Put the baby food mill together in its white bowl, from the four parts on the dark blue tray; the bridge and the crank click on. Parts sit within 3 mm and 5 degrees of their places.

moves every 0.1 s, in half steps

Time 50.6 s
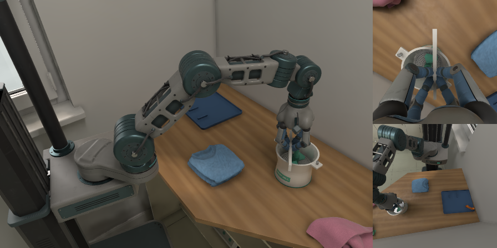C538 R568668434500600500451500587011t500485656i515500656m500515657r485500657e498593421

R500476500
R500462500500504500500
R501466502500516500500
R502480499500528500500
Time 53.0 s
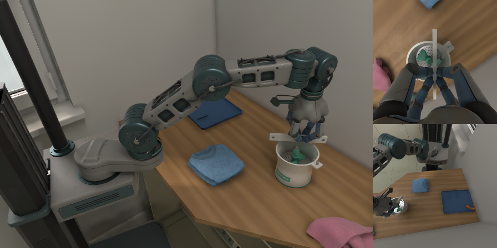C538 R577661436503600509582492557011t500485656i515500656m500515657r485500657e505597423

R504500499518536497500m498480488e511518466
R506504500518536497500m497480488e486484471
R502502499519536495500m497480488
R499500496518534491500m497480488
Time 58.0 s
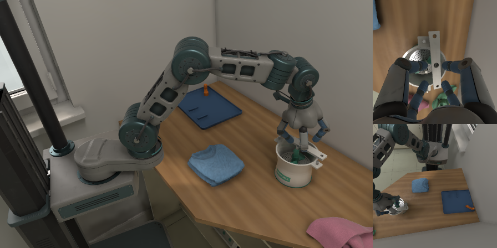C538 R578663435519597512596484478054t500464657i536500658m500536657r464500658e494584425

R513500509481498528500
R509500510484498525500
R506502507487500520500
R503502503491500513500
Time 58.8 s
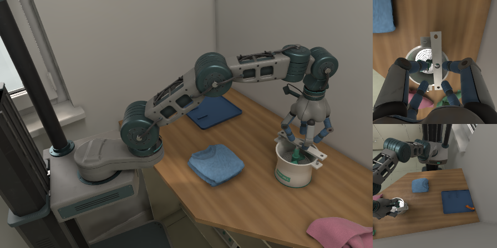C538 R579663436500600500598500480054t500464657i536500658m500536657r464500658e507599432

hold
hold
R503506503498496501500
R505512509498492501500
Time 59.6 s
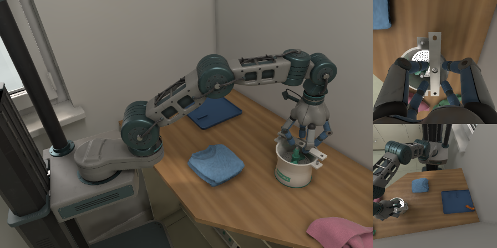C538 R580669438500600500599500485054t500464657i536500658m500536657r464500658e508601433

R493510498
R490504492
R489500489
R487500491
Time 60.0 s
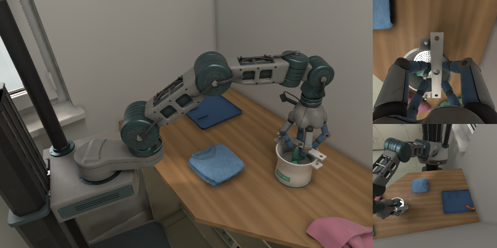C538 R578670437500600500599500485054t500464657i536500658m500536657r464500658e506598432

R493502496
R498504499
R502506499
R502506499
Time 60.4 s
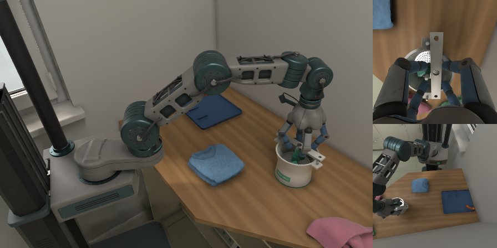C538 R577671436500600500599500485054t500464657i536500658m500536657r464500658e506597432

hold
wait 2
R501502502t500502499i496500499m500496499r504500499
R502502501t500507498i489500497m500489497r511500497
Rt500504500i495500500m500495500r505500500
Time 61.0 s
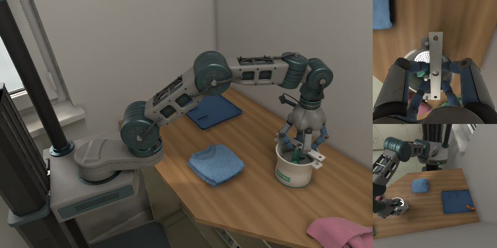C538 R578672436500600500599500485047t500466657i533500657m500532657r468500657e506598432

Rt500503501i497500501m500497501r503500501
Rt500502501i503500501m500504501r497500501
Rt500504500
Rt500505500
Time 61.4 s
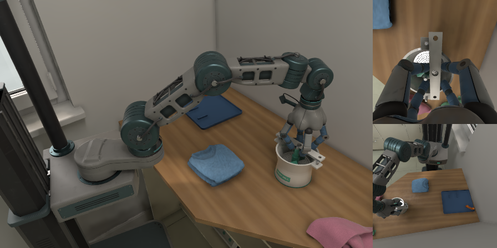C538 R578672436500600500599500485043t500471657i533500657m500533657r467500657e506598432

Rt500502499i495500499m500495499r505500499
Rt500508496i482500494m500482494r518500494
Rt500515492i472500487m500472488r527500488
Rt500518491i471500485m500473486r527500486
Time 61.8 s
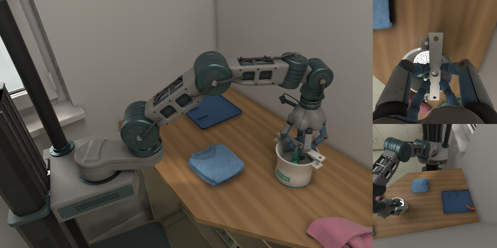C538 R578672436500600500599500485036t500473656i529500657m500528656r472500656e506598432

Rt500516492i472500486m500474487
Rr525500487
hold
Rt500515493
hold
R500498500
R501490502
R501478502
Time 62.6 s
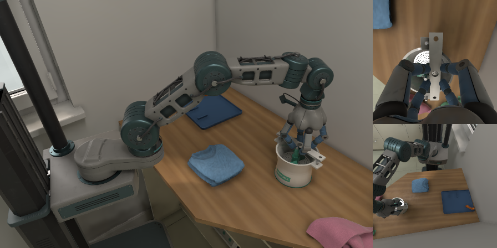C538 R578671436500600500599500485035t500474655i529500656m500528656r473500656e506598432

R498468499
R497464495
R490474484499502498500
R486488477501506498500
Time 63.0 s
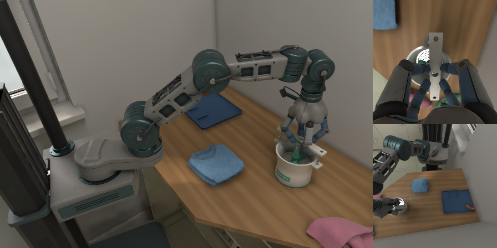C538 R577665435501600500599499485035t500474655i529500656m500528656r473500656e505596432

R484496478501506498500
R489498482499504498500i472499486r525499487
Ri472499486r525499487
Ri472498486r525498487
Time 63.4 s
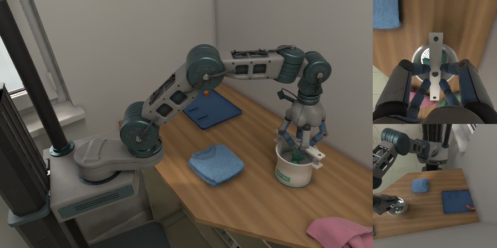C538 R575664432502600500598498482035t500474655i529500656m500528656r473500656e501592430

R500500500i472498486m501474487r525498487
Ri472498486m501474487r525498487
Ri472498486m501474487r525498487
R500508500t500515494i472498486m501474487r525498487
R500516500i472498486m501474487r525498487
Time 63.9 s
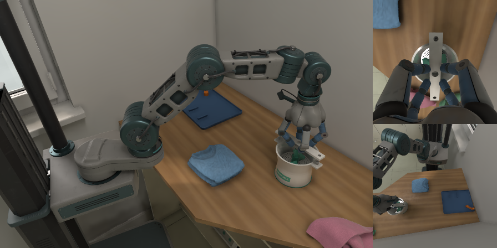C538 R575665432502600500598498482035t500474656i529500656m500528656r473500656e502592430

R500518500i472498486m501474487r525498487
R500516500t500515493i473498486m501474487r525498487
R500512500i473498486m501474487r525498487
R500510500i472498486m501474487r525498487
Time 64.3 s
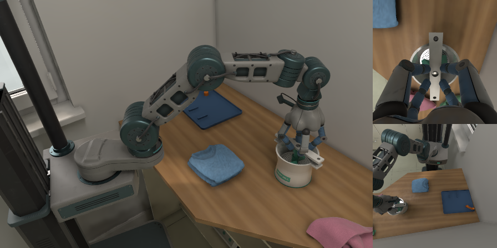C538 R575668432502600500598498482035t500474656i529500656m500528656r473500656e502592430

R500510500i472497486m501474487r525497487
R500510500i472497486m501474487r525497487
R500512500i472497486m501474487r525497487
R500514500i472497486m501474487r525497487
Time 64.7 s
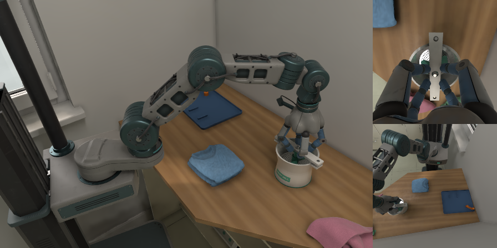C538 R575671432502600500598498482035t500474656i529500656m500528656r473500656e502593430

R498510501i472497486m501474487r525497487
Ri472497486m501474487r525497487
Ri472497486m501474487r525497487
Ri472497486m501474487r525497487
R500502500i472497486m501474487r525497487
R500510500i472497486m501474487r525497487
R500518500i472497486m501474487r525497487
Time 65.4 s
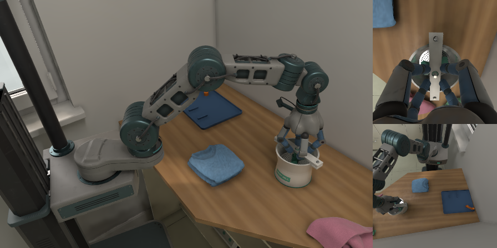C538 R575672432502600500598498482035t500474656i529500656m500528656r473500656e502593430

R500524500t500514494i472497486m501474487r525497487
R500530500i472497485m501474486r525496487
R500530500501500502500t500515493i473500486
R500526500
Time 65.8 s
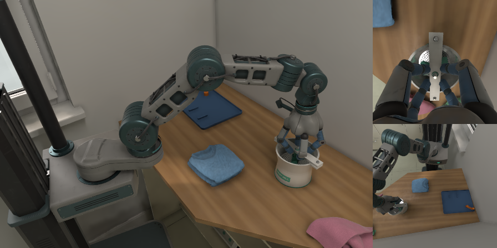C538 R575672432503600500598497482034t500474655i528500656m500528656r473500656e502593430

R500516500
R500506500
R500500500
R500494500
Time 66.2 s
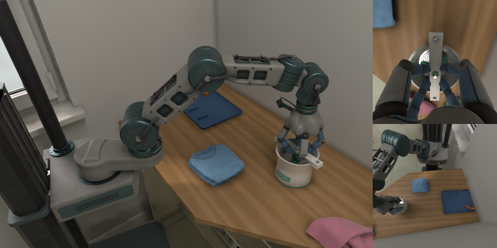C538 R575672432502600500598498482034t500474655i529500656m500528656r473500656e502593429

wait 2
Rt500512495i479500491m500480491r520500491
Rt500504498i493500497m500493497r507500497
Rt500499500i501500500m500501500r499500500
Rt500497500i503500500m500503500r497500500
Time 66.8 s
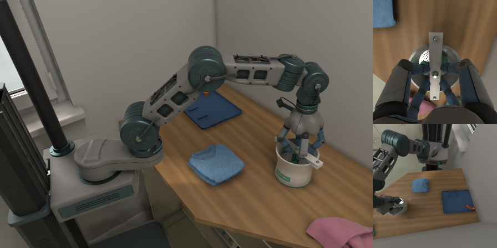C538 R575672432502600500598498482038t500473656i530500657m500529656r472500656e502593430

Rt500496500i504500500m500504500r496500500
Rt500491501i507500500m500508500r492500500
Rt500490501i507500500m500508500r491500500
Rt500494501i504500500m500505501r494500501
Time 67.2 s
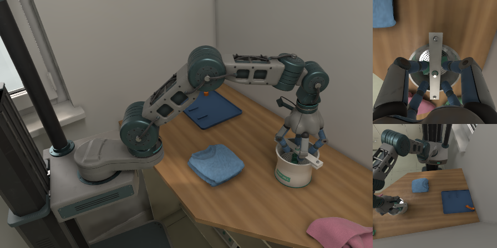C538 R575671432502600500598498482056t500462657i538500657m500538656r463500656e502593430

Rt500498501
hold
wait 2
R498474501499498498500
R495450505501494496500i500500501
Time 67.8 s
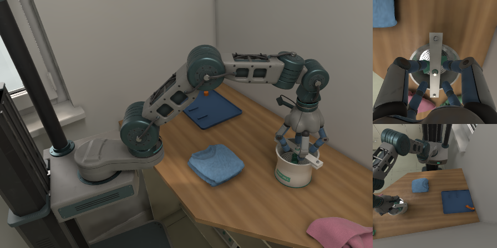C538 R575668432503600500598497483058t500462657i538500657m500539657r461500657e502592430

R486444525501484489500
R477458544502474483500t500505500i495500500m500494500r506500500
R470474556502470477500i495500500m500490500r510500500
R466484559503470474500t500505500i495500500m500495500r505500500
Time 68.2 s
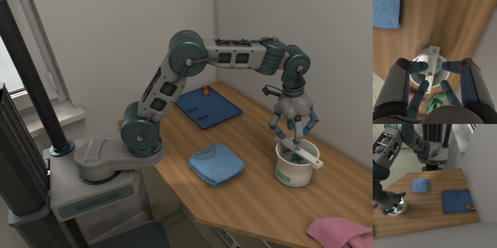C538 R570660441517599503599483501047t500466657i534500657m500532657r468500657e491582432

R466490557503472474500t500505500i495500500m500495500r505500500
R468494558503472474500t500505500i495500500m500497500r503500500
R468498558503472474500t500502499i496500499m500495499r504500499
R468500556503474472500t500508497i486500495m500486495r514500495
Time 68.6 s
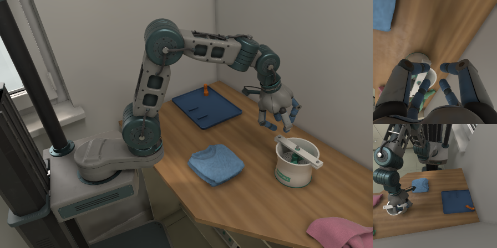C538 R564659452532594510593467518039t500471657i530500657m500529657r471500657e476574434

R468500556503474472500t500504499i495500498m500495498r505500498
R470500556503474472500t500508497i488500495m500489495r511500495
R470500558503474472500t500496502i506500503m500507503r493500503
R468500558503474472500
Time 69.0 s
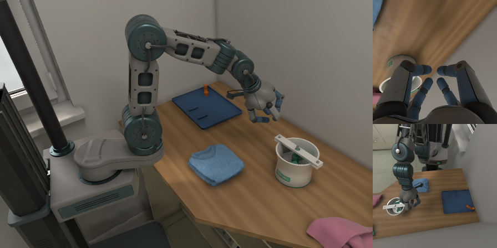C538 R558659466550584520577446535028t500475656i523500655m500522655r477500655e465571434

R467500561503474472500
R465502561503472472500
R465502563501472475500
R464502568500472475500e484498500
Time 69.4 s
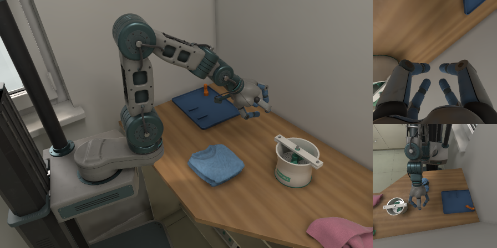C538 R551659480560573532556432548037t500471657i528500658m500528657r472500657e458570434

R462502574498470476500
R461502577496468478500
R458500582493468483500
R456500584490466486500
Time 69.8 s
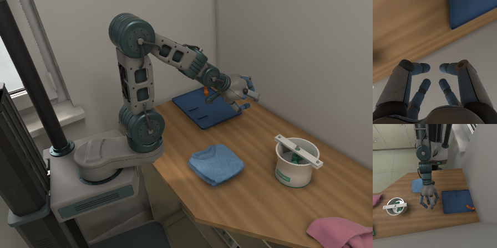C538 R543659494562566543536428559037t500471657i528500658m500528657r472500657e456570437

R456500589488466487500
R456500589489466489500
R456500589487466489500
R457500588487466489500
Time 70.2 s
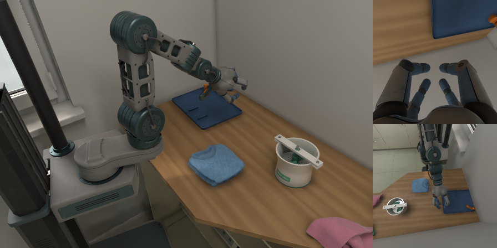C538 R534659513556565552513432572037t500471657i528500658m500528657r472500657e456570443

R459500586483466492500
R460498583481466497500
R463498578477468500500
R464498574476472502500
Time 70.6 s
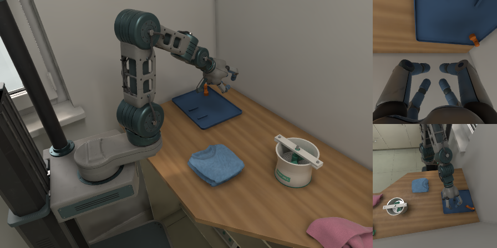C538 R524659533544572554490444582038t500471657i528500658m500528657r472500657e458571451

R467498571474472505500
R468498567472474505500
R471500562473474507500
R471502562473474507500
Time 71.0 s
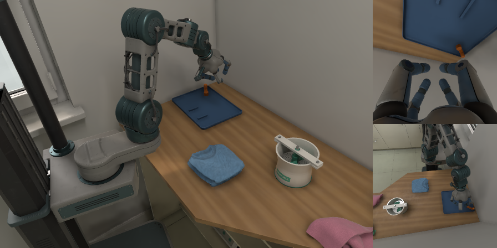C538 R518659545532582547477459588038t500471657i528500658m500528657r472500657e460573462

R475506561473474507500
R474508559473476507500
R474512557473476507500
R474518557473474509500
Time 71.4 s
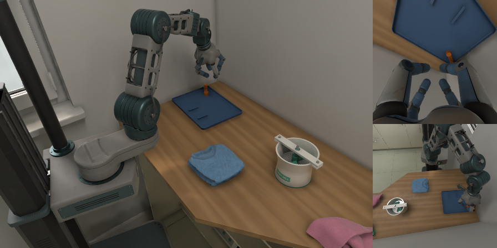C538 R511661559518593532460477589038t500471657i528500658m500528657r472500657e463578477

R475524554473474509500
R477532552473474507500
R480538547473474507500
R483546544475474507500
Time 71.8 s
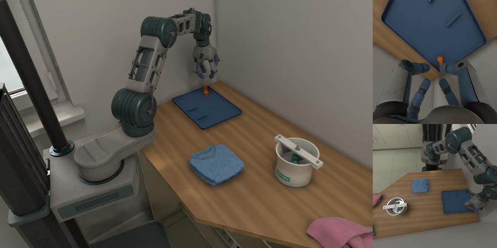C538 R506669569507599515444491583038t500471657i528500658m500528657r472500657e466589495

R487556535477472508500
R490562525479472508500
R496560516483476507500
R498552509489482505500
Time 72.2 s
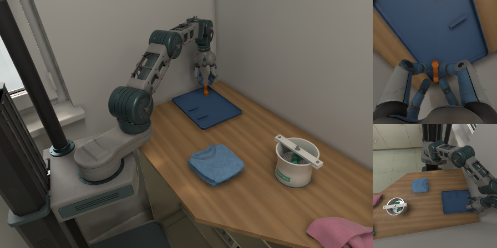C538 R504680573501600502431499573038t500471657i528500658m500528657r472500657e469606509

R499538502494490502500
R500526500
hold
R500504500
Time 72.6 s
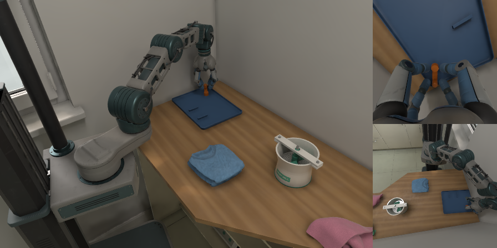C538 R504686573500600500428500569038t500471657i528500658m500528657r472500657e469610511

hold
hold
R500514500
R500530500
R500540500
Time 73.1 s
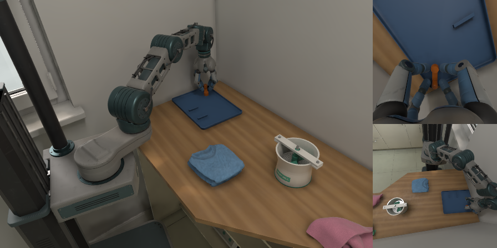C538 R504689573500600500428500570038t500471657i528500658m500528657r472500657e469611511

R500538500
R500532500
R502524499
hold
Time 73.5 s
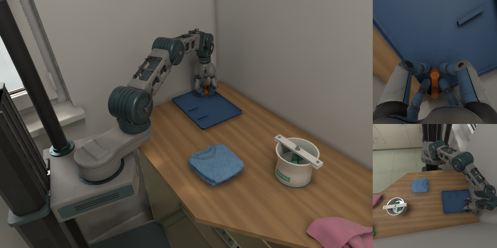C538 R504696573500600500428500570038t500471657i528500658m500528657r472500657e470614512

hold
R500500500
Rt500505500i495500500m500495500r505500500
hold
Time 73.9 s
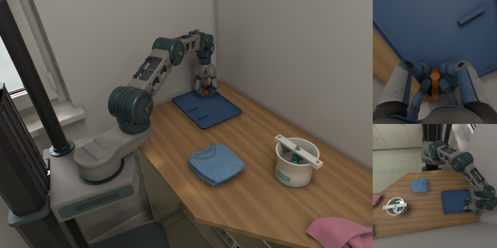C538 R504697573500600500428500570037t500472657i528500658m500528657r472500657e470614512

Rt500505500i495500500m500495500r505500500
Rt500505500i495500500m500495500r505500500
Rt500505500i495500500m500495500r505500500
Rt500505500i495500500m500495500r505500500
